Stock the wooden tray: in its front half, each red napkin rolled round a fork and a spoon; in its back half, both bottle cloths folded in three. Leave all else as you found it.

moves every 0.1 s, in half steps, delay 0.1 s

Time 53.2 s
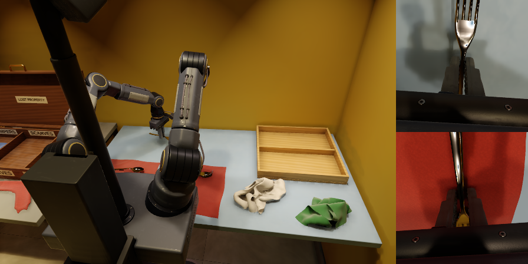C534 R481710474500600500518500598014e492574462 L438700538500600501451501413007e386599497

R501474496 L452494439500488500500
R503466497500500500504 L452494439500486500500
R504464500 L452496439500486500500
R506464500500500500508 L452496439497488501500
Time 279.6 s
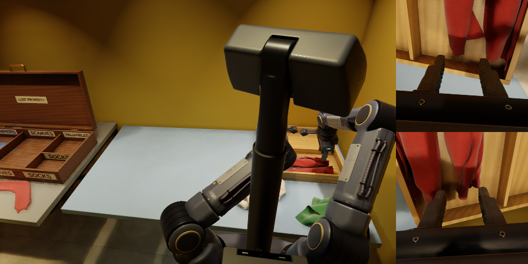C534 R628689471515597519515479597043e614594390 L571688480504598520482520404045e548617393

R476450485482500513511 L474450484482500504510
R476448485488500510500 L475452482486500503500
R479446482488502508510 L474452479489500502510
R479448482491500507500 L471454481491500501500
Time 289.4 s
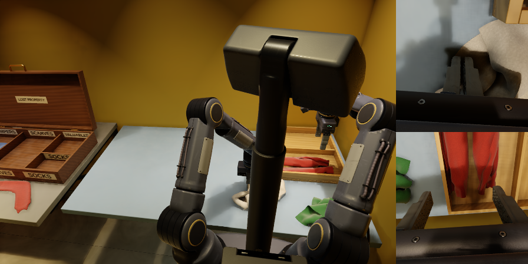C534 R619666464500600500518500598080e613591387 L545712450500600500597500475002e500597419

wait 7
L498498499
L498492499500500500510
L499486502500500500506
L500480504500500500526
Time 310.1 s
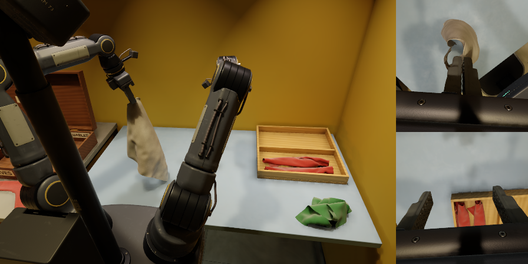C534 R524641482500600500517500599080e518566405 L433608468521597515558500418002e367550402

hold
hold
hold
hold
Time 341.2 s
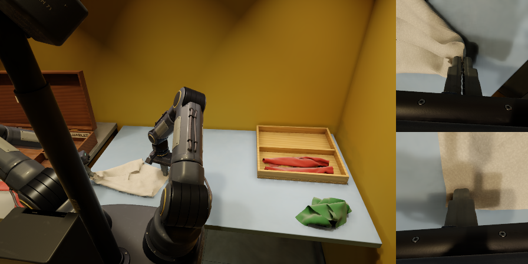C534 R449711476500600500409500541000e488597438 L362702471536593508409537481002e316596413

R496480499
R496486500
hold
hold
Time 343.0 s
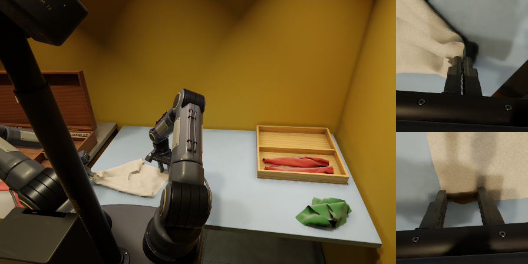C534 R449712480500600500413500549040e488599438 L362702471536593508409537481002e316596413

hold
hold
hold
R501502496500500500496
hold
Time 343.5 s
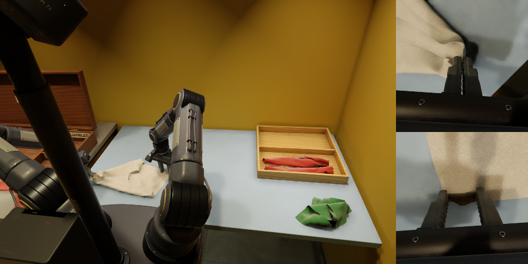C534 R449712480500600500413500549033e488599439 L362702471536593508409537481002e316596413

hold
R503502497500500500496
hold
R501502496500500500496
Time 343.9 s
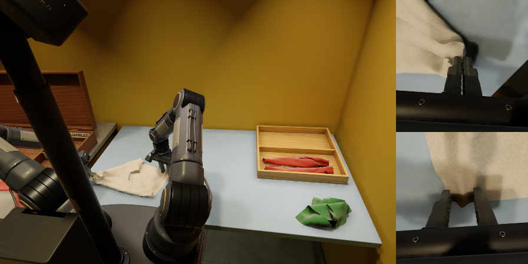C534 R449712480500600500413500549029e488599438 L362702471536593508409537481002e316596413

hold
R501502498500500500496
hold
hold
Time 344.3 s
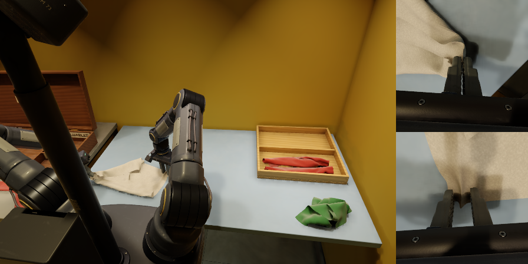C534 R449712480500600500413500549021e488599438 L362702471536593508409537481002e316596413

R501502496500500500496
hold
R503502497500500500495
hold
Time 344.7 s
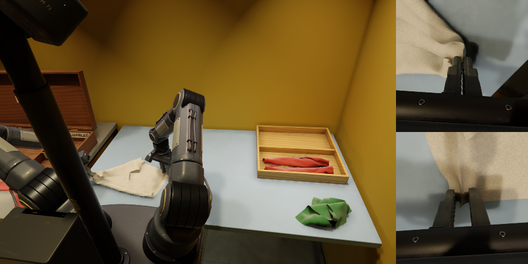C534 R449712480500600500413500549013e488599438 L362702471536593508409537481002e316596413

R501502498500500500497
hold
hold
R501502498500500500497
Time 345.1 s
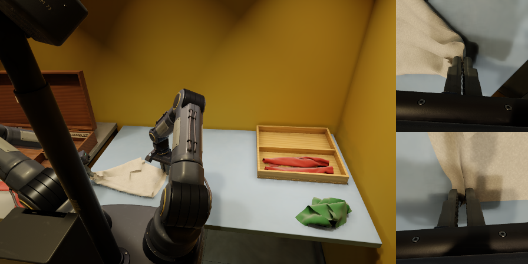C534 R449712480500600500413500549010e488599438 L362702471536593508409537481002e316596413

hold
R501502496500500500503
R501502496500500500495
hold
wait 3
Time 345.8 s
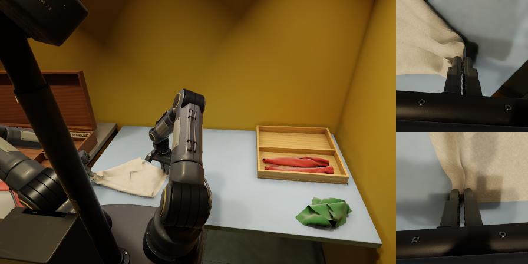C534 R449712480500600500413500549002e488599438 L362702471536593508409537481002e316596413

hold
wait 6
R504490495501500503500 L502490501500502500500
R505476491500502504500 L505478504e498502495
R507458488502506507500 L507464509500504500500e493502489
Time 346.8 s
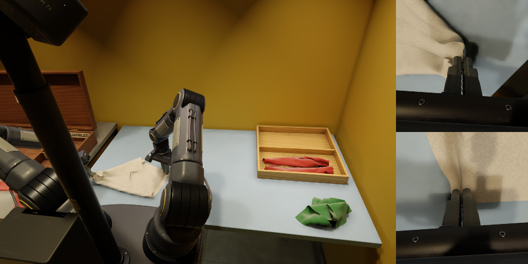C534 R449712480500600500413500549002e488599438 L363702471536593508409537481002e316596413

R509446482501510509500 L508456512
R512440479501510509500 L510452514500504500500
R514442480501510509500 L511452515500504500500
R512442479501512509500 L511452515501504498500
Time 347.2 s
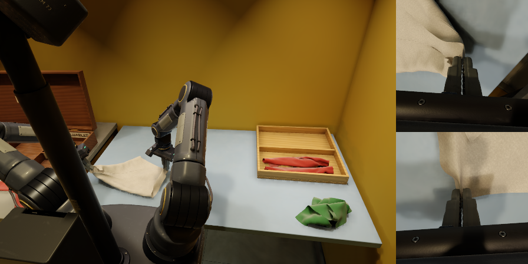C534 R451700476493600502417493555002e496587432 L364692474537593506409537484002e317592411

R515442476501512509500e526452465 L513450516501504498500
R516444474501512509500e525454462 L517452513501504498500
R517444472502512507500e530458460 L518452513501504496500
R518448468502514507500e533462459 L520454514
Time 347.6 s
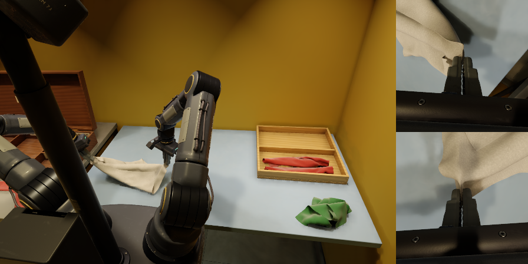C534 R454689472488599504422488562002e501579426 L367683478538592506409538486002e318589411

R518448468501514509500e531462456 L521454512500502496500
R518448468501514509500 L521454512500504496500
R518448468502514507500 L521456512501504496500
R519448467502514507500 L524454511501502496500
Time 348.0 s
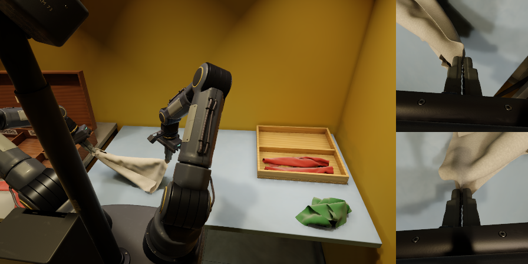C534 R457678465482598507430483569002e507570415 L371673481541591505410541488002e320587411

R518448468501514509500 L524454509501502496500
R518448468501514509500 L524454509501502496500
R518448468501512509500 L524456509501502496500
R516450468501512509500 L525456507
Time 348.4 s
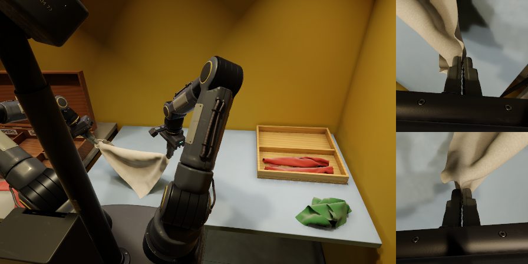C534 R461666459477597510439478576002e513562403 L376663483543590505410543490002e323584412

R516450468503514510500 L527456508499504497500
R518448468504514508500 L529456509500504496500
R518450468504512508500 L528460506
R512460473502510507500 L522466504501500496500
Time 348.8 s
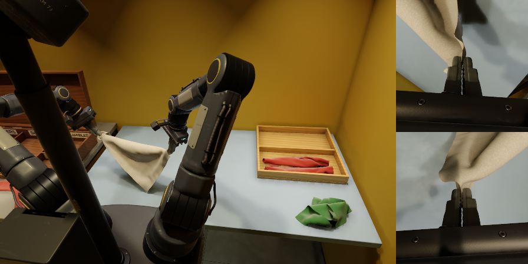C534 R465655452473595515449472581002e516556388 L381654486545589504411546492002e325582413

R509474482500508504500 L516476502
R505486491501504503500 L508490501501502498500
hold
hold
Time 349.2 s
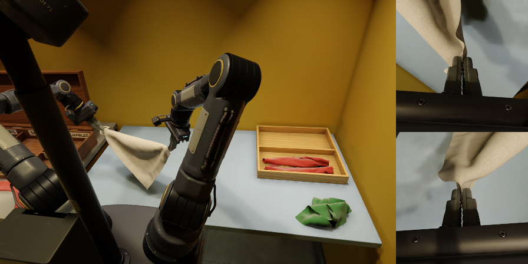C534 R467649448470594518455469584002e517554379 L385649487547588504412547493002e326581414

hold
hold
hold
hold
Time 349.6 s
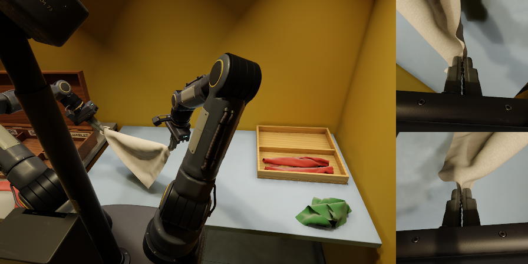C534 R467649448470594518455469584002e517554379 L385649487547588504412547493002e326581414

hold
hold
hold
hold
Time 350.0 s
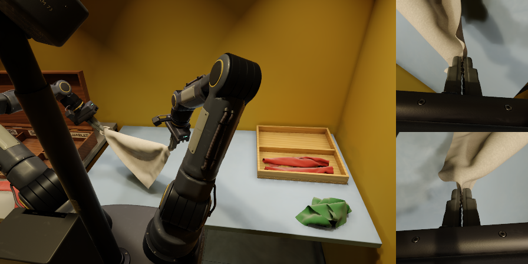C534 R467649448470594518454469584002e517554379 L385649487547588504412547493002e326581414

hold
hold
hold
hold
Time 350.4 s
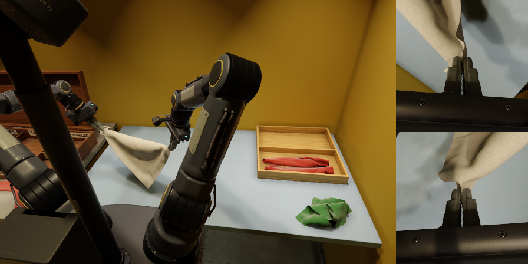C534 R467649448470594518454469584002e517554379 L385649487547588504412547493002e326581414

R500508500 L503508499
R501522503 L504520501502500501500
R506536507 L507534509
R508546512 L509542516504500501500
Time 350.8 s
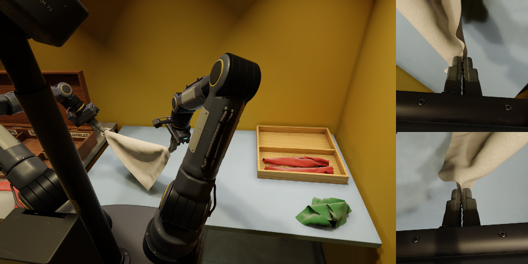C534 R467653449470594518454469584002e518555382 L386653488547588504412547493002e326583416

R512548519502502501500 L512546524506500500500
R515544527 L515540529508500501500
R518536532502502501500 L517534534508500501500
R520532537503502503500 L520530537508500501500
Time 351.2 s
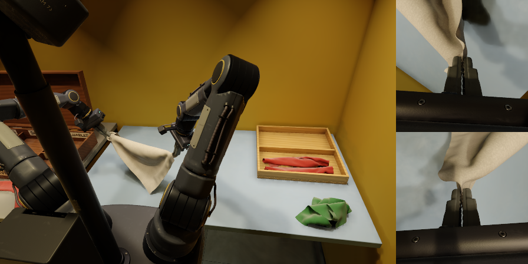C534 R469662454470593519455469584002e519558390 L388662493546588508412547495002e326587421

R521530540504504501500 L519528539510500502500
R521528540 L519528539510500502500
R518530539502502501500 L518530537509498499500
R518534537 L518534537509498499500
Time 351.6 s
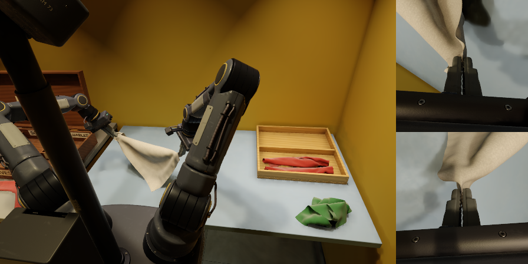C534 R474669463469593521457467584002e521563398 L392669502546588513411546498002e329593428

R519536535504502501500 L519534535508500501500
R519536535 L519534535508500501500
R517534534504502501500 L517534534510500502500
R516536536 L515536533510500502500
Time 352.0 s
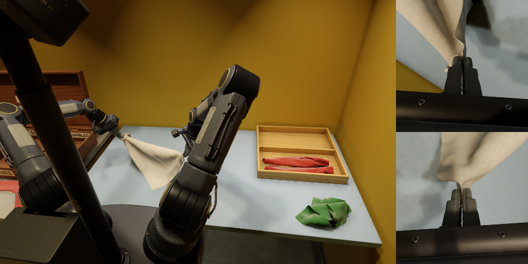C534 R478679473468592523458465584002e524572407 L397678512546587520411546501002e332601436

R517536534502504501500 L516536532508500501500
R517538534 L517536534508500501500
R519538535502502501500 L517536534508500501500
R519536535504502501500 L517536534508500501500
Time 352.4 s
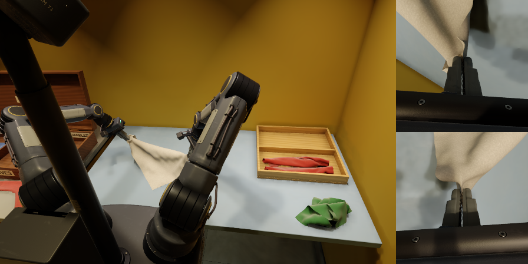C534 R481686480468592524460464584002e525578413 L400685518545586524411546504002e335606441

R517536534 L517534534508500501500
R517536534502502501500 L517534534508500501500
R519536535502502501500 L517536534508500501500
R519536535504502501500 L517536534509500499500
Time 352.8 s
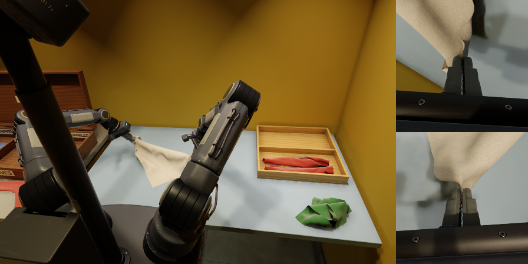C534 R485694488468591525461463584002e527587419 L404694526545585528411545506002e340613446

R517536534504502501500 L517534534509498499500
R515536533504502501500 L517534534508498501500
R517536534 L517534534508500501500
R517534534502502501500 L516534532508500501500
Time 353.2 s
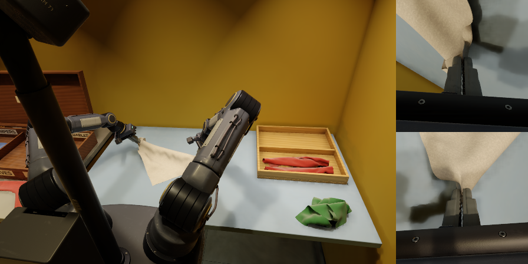C534 R489703496467590528463461584002e529597423 L408702534544583533411544508002e345621451

R512526526 L512526526508500501500
R509518516502502501500 L506516517
L504506506
R502500501
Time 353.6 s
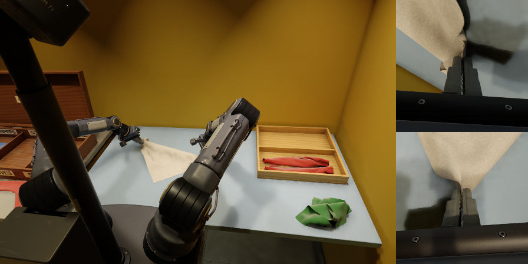C534 R492709501467590529464460584002e530605426 L410707540544582537411544510002e350628454

hold
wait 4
R498498499
hold
hold
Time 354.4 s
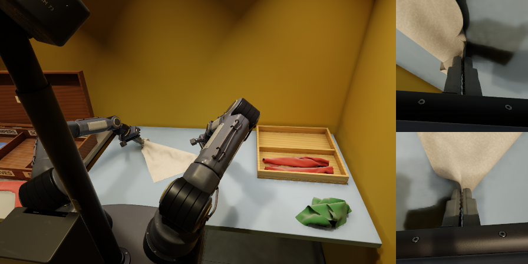C534 R491708502467590529464460584002e530606427 L410708540544582537411544510002e351628454

hold
L501498498500500500510
hold
hold
hold
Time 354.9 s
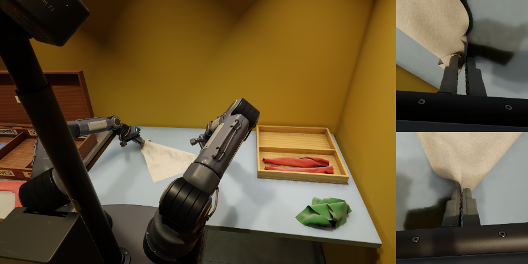C534 R491708502467590529464460584002e530606427 L410708540544582537411544510012e351628454

L499498497502500501514
hold
L501498498500500500500
L501498498
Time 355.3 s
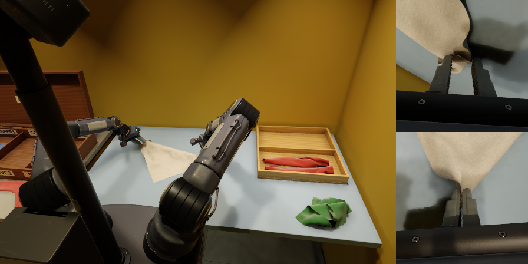C534 R491708502467590529464460584002e530606427 L410708540544582537411543510026e350628454

L497492497499498502507
L491478496499494504500
L488462493495488507509
L482450487492478510500
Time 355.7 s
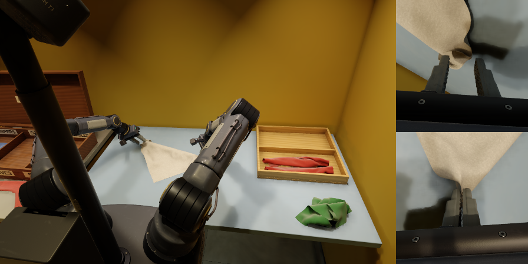C534 R491708502467590529464460584002e530606427 L408704539540584537409541505042e351623454

L486448480489472511500e516426497
L493458474486470510500
L499470468484470509500
R501500498 L503474465486468508500
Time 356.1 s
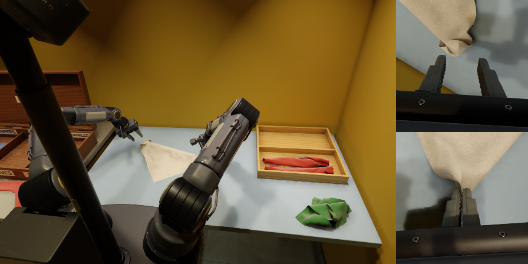C534 R491708502467590529464460584002e530605427 L406695535527589537407535485042e353610453

L505476463487468506500
L506480462486468503500
L507484460484470503500
L507484458485468501500
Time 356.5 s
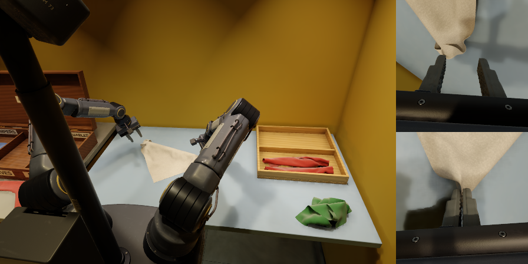C534 R491709502467590529464460584002e530606427 L407691526514594531414527457042e361596451

L509486459487468501500
L509488459487470501500
L512490457487470500500
L512494457489470500500
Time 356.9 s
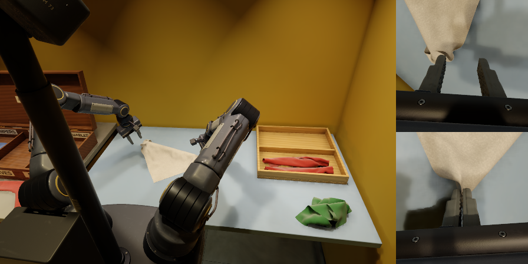C534 R492709502467590529464460584002e530606427 L409688519508596525425523438042e365591450

L512494457489468500500
L512496456490468498500
L514498456490468498500
L516498457491470501500
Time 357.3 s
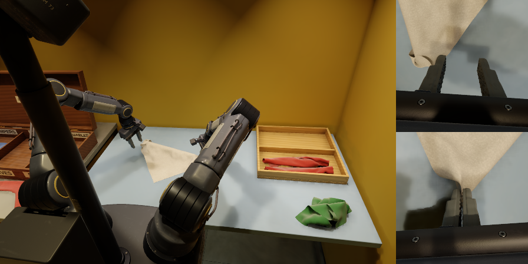C534 R492709502467590529464460584002e530606427 L412688509503598519443518420042e369586448

L521502455491470501500
L524504453489468500500
L526504452490468498500
L529506451492470499500
